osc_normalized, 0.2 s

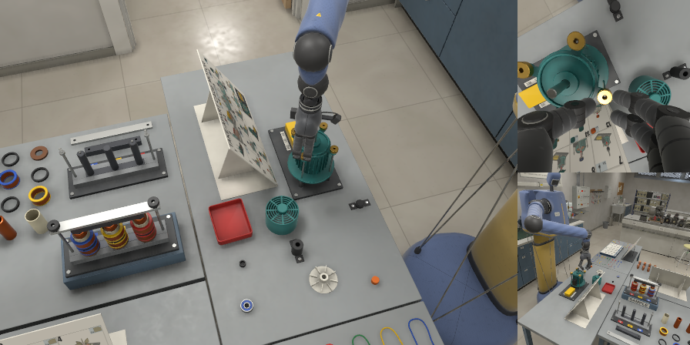R 678 -302 216, 1 1 -100, 49 87 1, 20, tips 0 -22 176, 15 21 178, -15 20 178. Base. Camera 1033 484 1357, -15 -54 -83, -96 27 0

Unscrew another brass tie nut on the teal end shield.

[-0.018, 0.012, -0.028, -0.002, -0.001, -0.564, 0.73, 0.000, 0.000, 0.000, 0.000, 0.000, 0.000, 0.000, 0.000, 0.000, 0.000, 0.000, 0.000]
